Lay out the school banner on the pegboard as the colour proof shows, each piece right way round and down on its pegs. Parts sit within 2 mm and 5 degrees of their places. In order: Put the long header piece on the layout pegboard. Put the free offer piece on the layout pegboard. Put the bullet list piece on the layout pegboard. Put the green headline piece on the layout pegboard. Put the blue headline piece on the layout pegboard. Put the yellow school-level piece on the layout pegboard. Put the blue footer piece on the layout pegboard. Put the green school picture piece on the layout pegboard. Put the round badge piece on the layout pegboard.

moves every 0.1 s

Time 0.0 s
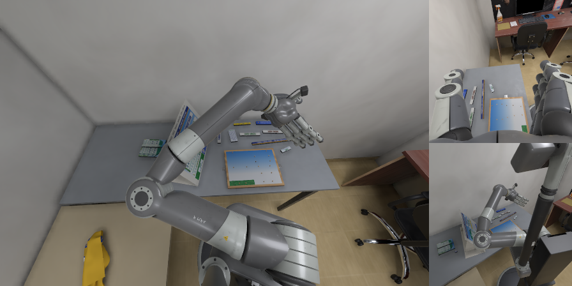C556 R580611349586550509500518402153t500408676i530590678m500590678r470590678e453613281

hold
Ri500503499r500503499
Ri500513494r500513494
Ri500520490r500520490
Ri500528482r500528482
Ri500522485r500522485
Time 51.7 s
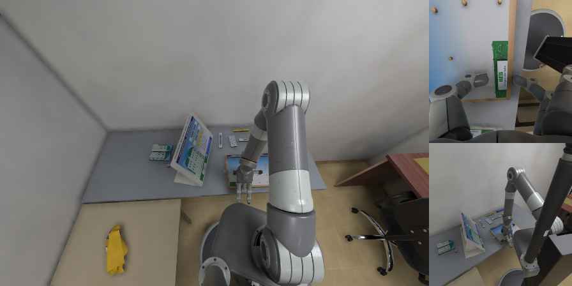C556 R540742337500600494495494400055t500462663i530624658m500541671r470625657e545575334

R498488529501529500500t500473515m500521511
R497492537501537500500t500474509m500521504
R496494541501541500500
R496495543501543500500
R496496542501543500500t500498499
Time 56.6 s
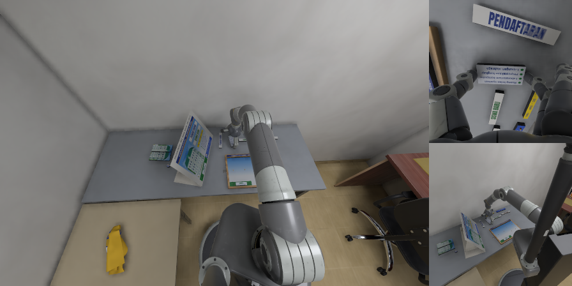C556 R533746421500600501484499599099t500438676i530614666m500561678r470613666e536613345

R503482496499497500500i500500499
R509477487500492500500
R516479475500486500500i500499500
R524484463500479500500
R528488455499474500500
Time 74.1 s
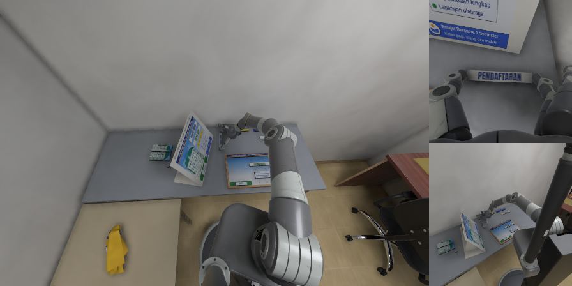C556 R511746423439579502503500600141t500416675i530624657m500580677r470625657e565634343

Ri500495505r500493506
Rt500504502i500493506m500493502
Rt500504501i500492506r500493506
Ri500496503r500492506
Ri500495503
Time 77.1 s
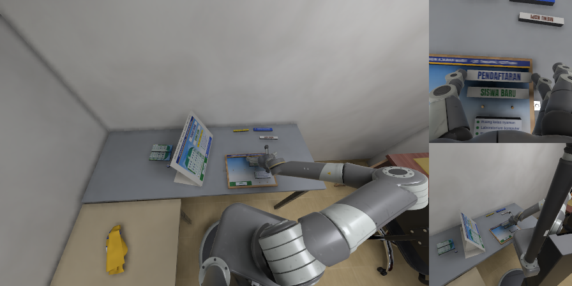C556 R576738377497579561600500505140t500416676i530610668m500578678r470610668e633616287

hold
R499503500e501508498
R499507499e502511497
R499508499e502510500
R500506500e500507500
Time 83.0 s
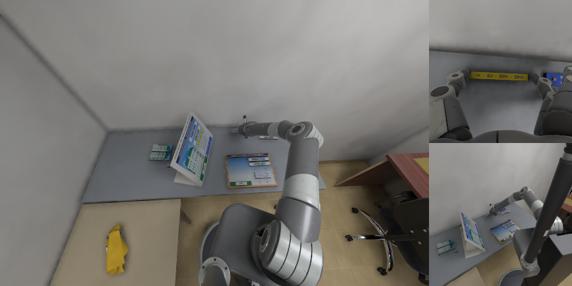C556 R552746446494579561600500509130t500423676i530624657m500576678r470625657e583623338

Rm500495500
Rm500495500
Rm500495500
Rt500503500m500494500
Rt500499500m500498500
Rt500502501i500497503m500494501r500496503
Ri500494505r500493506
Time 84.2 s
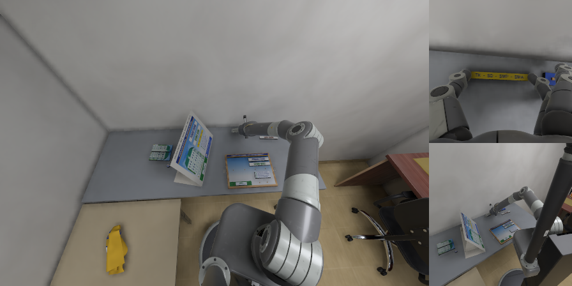C556 R553746446495579561600499509122t500425676i530613666m500570678r470619661e583623338

R500492499
R501483495i500498501r500494505
R505478484r500494504
R509479469e537484480
R513484455500501501500e546487472
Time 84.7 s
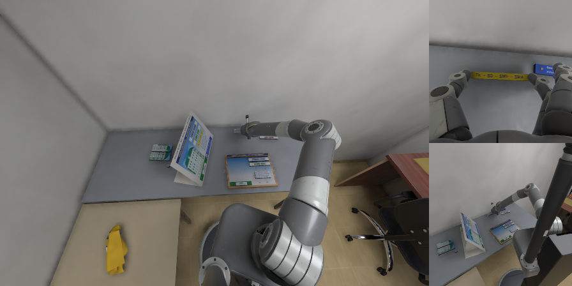C556 R555737436495579561600500509122t500425676i530610668m500570678r470611667e592616333

R516489445e549491466
R516492441
R517495440500500500500
R517497439500501500500
R517498440e537500457
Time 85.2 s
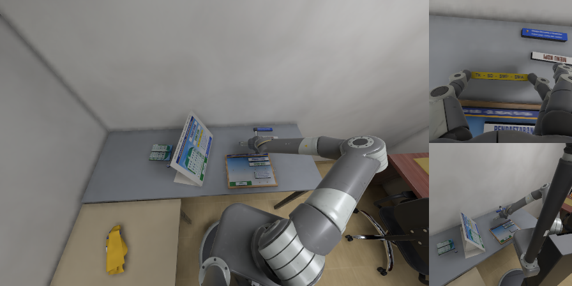C556 R564733404496579562600500507122t500425676i530610668m500570678r470610667e617612312

R517499439e535501454
R517500439e532501452
R517500439e528503450
R517502440499501500500e525501450
R515504446
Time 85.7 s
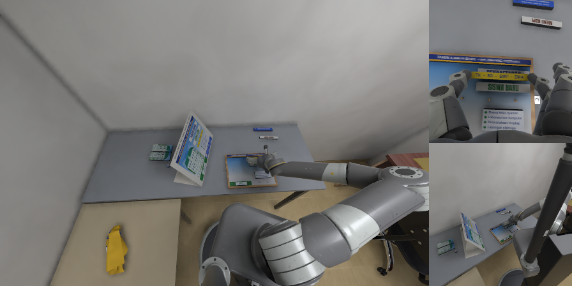C556 R574733371497579561600499506122t500425676i530610668m500570678r470610667e633613286

R512506455500501501500
R508510470
R505512484
R502510494
R500506498
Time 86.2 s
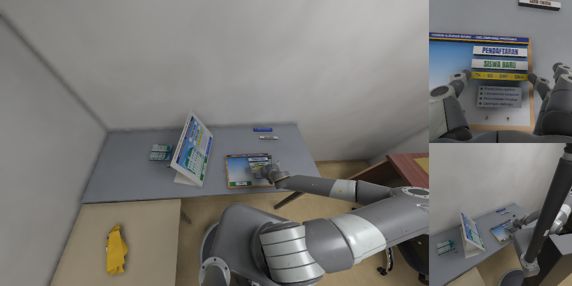C556 R577738360496579562600500505122t500425676i530610668m500570678r470610667e638617272

R500503499
hold
R500501500
hold
R500500500
hold
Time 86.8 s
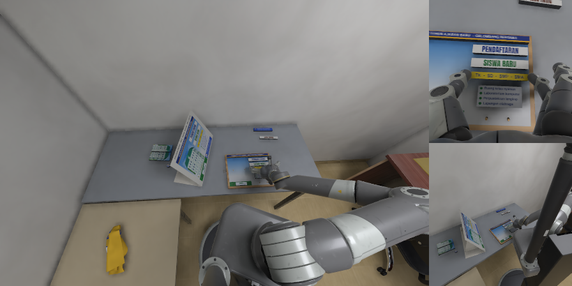C556 R577738359496579561600500505122t500425676i530610668m500570678r470610667e638618273

R500500500
R500503500
R499506499
R499506499
R500506500
R500505501
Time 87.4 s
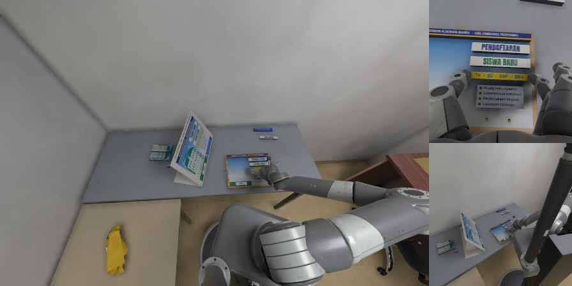C556 R577741359496579561600500505122t500425676i530610668m500570678r470610667e638621273

R500504500
hold
hold
hold
Rt500502500m500497500
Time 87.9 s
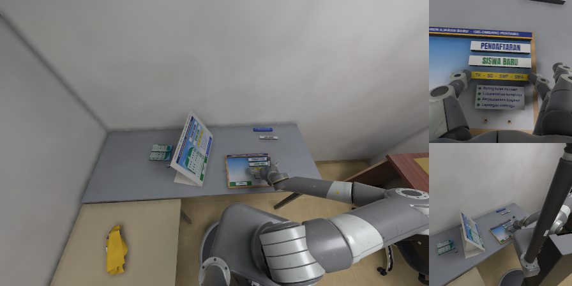C556 R577742359496579561600500505122t500425676i530610668m500570678r470610667e638622273

Rt500499500m500499500
Rt500498500m500502500
Rt500497500m500503500
Rt500496500m500504500
Rt500495500i500504497m500507500r500504497
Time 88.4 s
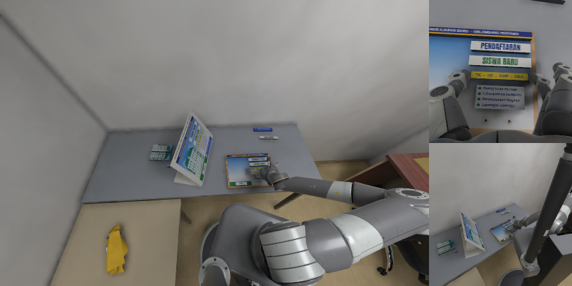C556 R577742359496579561600500505128t500422676i530610668m500573678r470610667e638622273

Rt500497500i500509494r500509494
Ri500510493r500510493
Ri500509493r500509494
R500498501t500498500i500506495m500502500r500506495
R500490502t500490500m500510500
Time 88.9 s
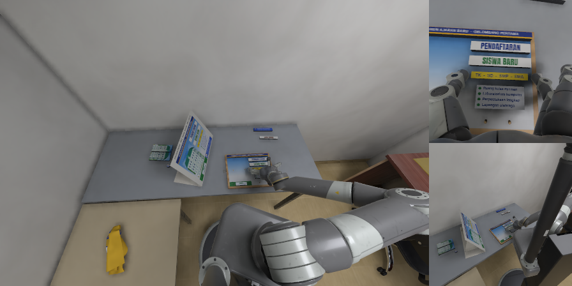C556 R577742359496579561600500505137t500419676i530622659m500579678r470622659e638621273

R501482505t500488500i500503498m500512500r500502498
R504480518t500491500
R508483533r500501499e491478522
R511488548500501499500e488481531
R513492556i500501499e483483539
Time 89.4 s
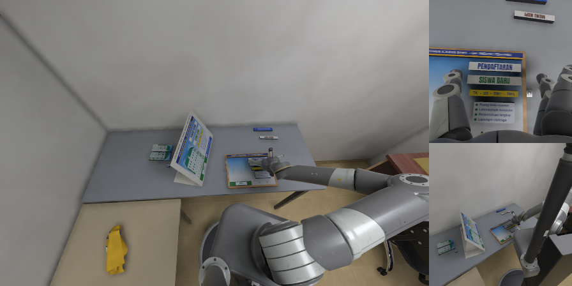C556 R580733373497579561600500505153t500407676i530623658m500591678r470624657e635611282

R514494560500501500500e480486541
R515496561i500502498e478489540
R515497561500501500500e475493541
R514498561500502500500e472493541
R514499561e467495543
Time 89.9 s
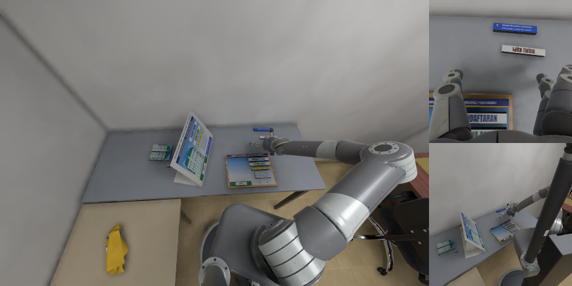C556 R588731407498579561600501503153t500407676i530623659m500591678r470624657e622605305

R515500559500501499500e463497543
R514501554500501499500
R513501550500501499500
R512503546500501499500
R511504542500502499500
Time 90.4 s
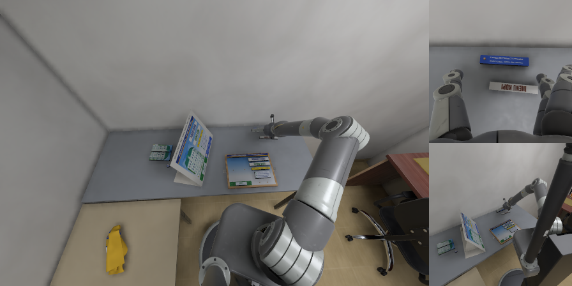C556 R595732436498579561600501501153t500407676i530623659m500591678r470624657e598604328

R509505535
R506508524
R504511512
R504509504
R503504500
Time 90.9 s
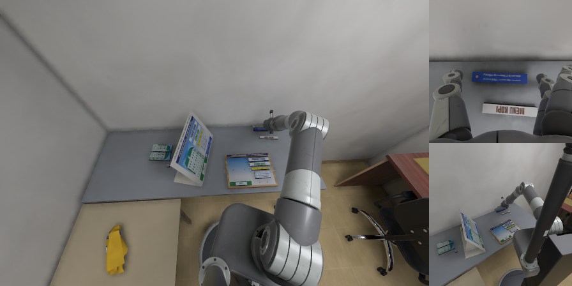C556 R597735448499579561600501500153t500407676i530623659m500591678r470624657e581611338

hold
hold
hold
R500510499
R499518499
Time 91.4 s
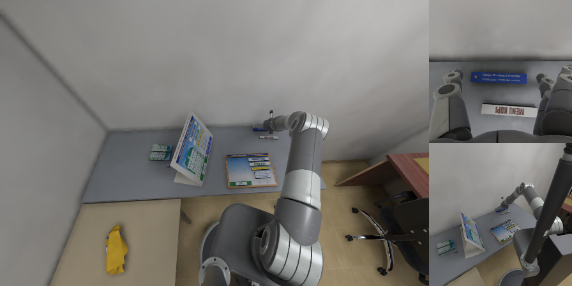C556 R598737448500579561600500500153t500407676i530623659m500591678r470624657e581612338

R499522499
R501518501
R500514499
R500509500
hold
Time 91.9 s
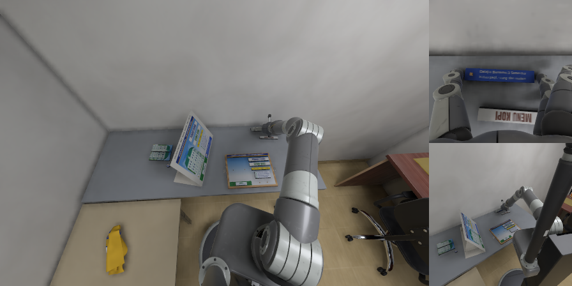C556 R597746448500579561600500500153t500407676i530623659m500591678r470624657e582621338

R500501500
hold
hold
Rt500505500i500502498m500495500
Rt500506500m500494500
Rm500495500
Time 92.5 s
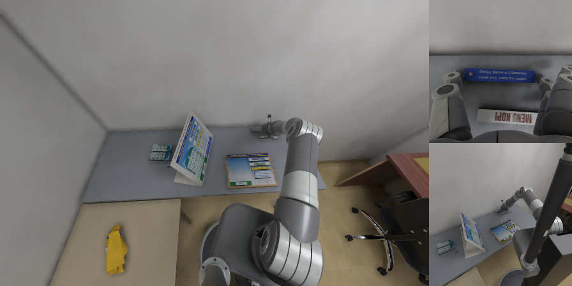C556 R597746448500579561600500500153t500411676i530622659m500587678r470625657e582621338

Rt500504500
Rt500503501i500501499m500495502r500498502
Ri500499501m500494503r500494505
Rt500504502i500497502m500492503r500493506
Ri500497502m500493502r500493506
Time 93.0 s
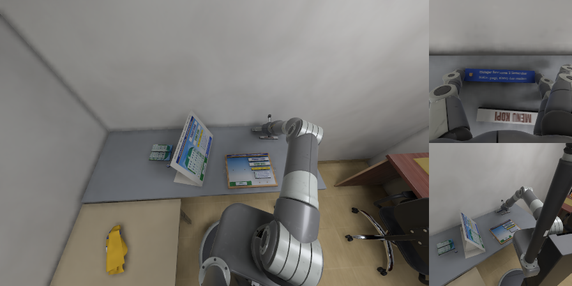C556 R598746448500579561600500500151t500412675i530620661m500585679r470623658e582621338

Ri500497502m500494501r500492506
Ri500494504r500492506
Ri500493505m500495501
R499500500
R498491498
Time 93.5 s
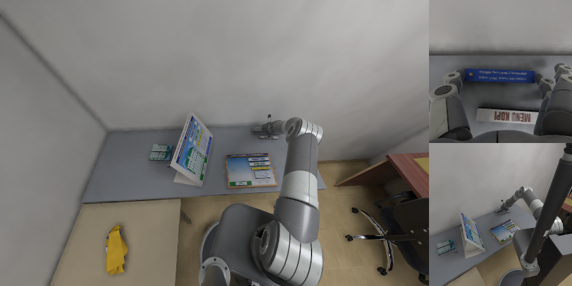C556 R598746448501579561600499500150t500412676i530612667m500585678r470620661e582620338

R498482494r500494505
R498480481m500494502r500495504
R496483466r500495504
R494486456500499501500e557482462
R492489450e550485461
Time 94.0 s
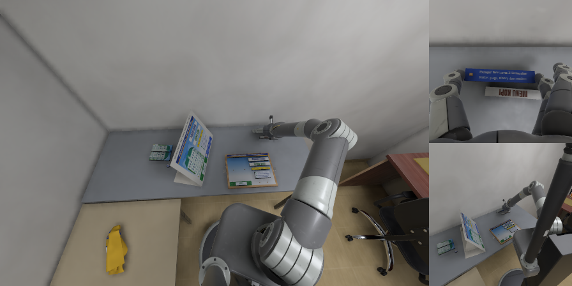C556 R595737434501579561600499500150t500412676i530611668m500585678r470611667e601609326

R489492445e544488460
R488495439500499500500
R489496435500498501500
R489496434
R489498433500499501500
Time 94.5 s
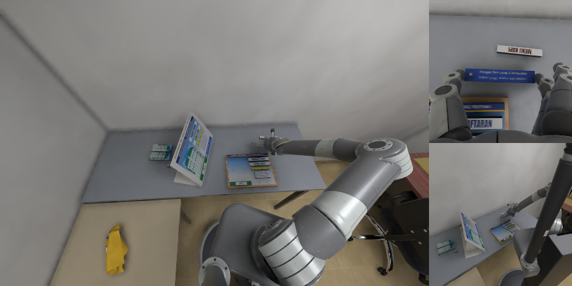C556 R589733401499579561600500501150t500412676i530611668m500585678r470610668e623605303

R488500433
R488500433e525507453
R488500433500499501500e522508452
R488502433e519510451
R488503432499499501500e515510451
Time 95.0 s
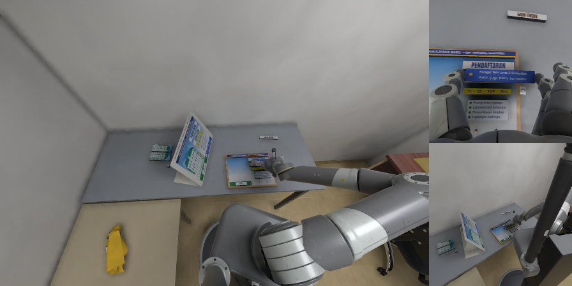C556 R584733369499578562600499503150t500412676i530611668m500585678r470610668e636608276

R489503435e513509450
R490505440e510512452
R491508452
R494511469500499500500
R496512483
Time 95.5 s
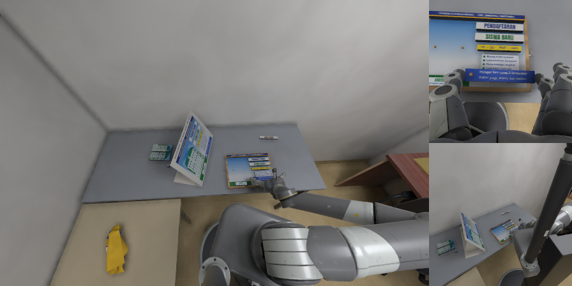C556 R578735337498579562600500504150t500412676i530611668m500585678r470610668e641615254

R499509494
R500505498
R500503500
R500502500
hold
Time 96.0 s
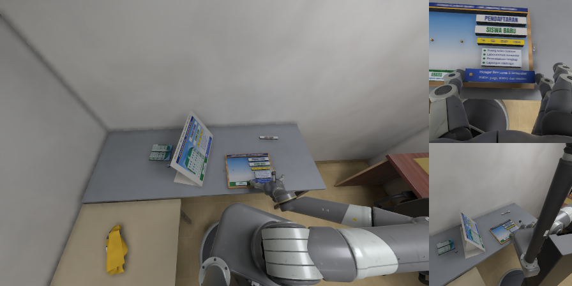C556 R578738336497579562600500504150t500412676i530611668m500585678r470610668e641618253

hold
R500503499
R499506499
R499507500
R500506500
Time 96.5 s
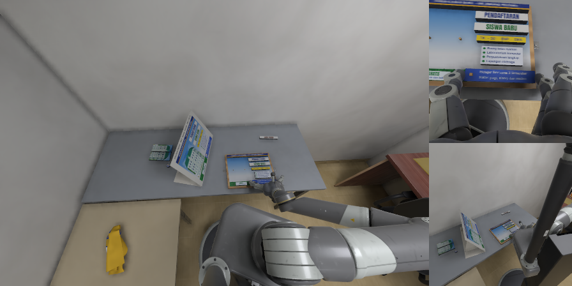C556 R578741335497579562600500504150t500412676i530611668m500585678r470610668e641620253

R500505500
R500504500
hold
hold
R500500500
